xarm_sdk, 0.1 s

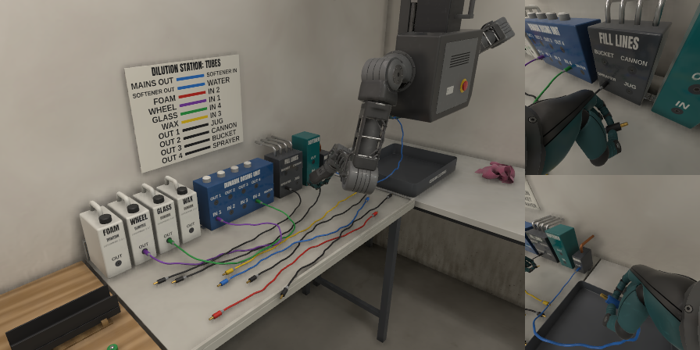R 324 -394 275, -22 41 -89, 97 10 -20, 2, tips 20 36 106, 19 59 107, 6 46 63, -10 44 56. L 400 90 54, 23 -42 -88, -62 -75 20, 2, tips 18 -35 105, 20 -58 108, 7 -45 62, -10 -43 55. Base. Camera -599 1339 789, 68 -62 -39, -68 -73 -3
right.set_servo_cartesian([323.5, -394.0, 275.3, -167.3, -24.8, 90.6])
right.set_gripper_position(14)
right.move_thumb(20.2, 35.8, 106.1)
right.move_index(18.7, 59.0, 107.5)
right.move_middle(6.4, 45.7, 62.6)
right.move_ring(-10.1, 43.5, 55.8)
left.set_servo_cartesian([399.7, 90.1, 53.6, 166.9, -25.7, -33.9])
left.set_gripper_position(15)
left.move_thumb(18.1, -34.6, 105.5)
left.move_index(19.5, -57.6, 107.8)
left.move_middle(6.7, -45.0, 62.1)
left.move_ring(-10.0, -42.8, 55.4)
base.move(0.0, 0.0, 0.0)

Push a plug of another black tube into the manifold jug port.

right.set_servo_cartesian([323.5, -394.3, 275.5, -167.3, -24.8, 90.6])
right.set_gripper_position(0)
right.move_thumb(20.2, 45.8, 101.0)
right.move_index(19.9, 50.1, 102.7)
right.move_middle(6.4, 45.7, 62.7)
right.move_ring(-10.6, 43.5, 55.3)
left.set_servo_cartesian([408.5, 94.7, 53.7, 164.9, -25.0, -24.0])
left.set_gripper_position(0)
left.move_thumb(19.2, -42.2, 101.4)
left.move_index(20.4, -49.4, 103.2)
left.move_middle(6.7, -45.0, 62.0)
left.move_ring(-10.0, -42.8, 55.3)
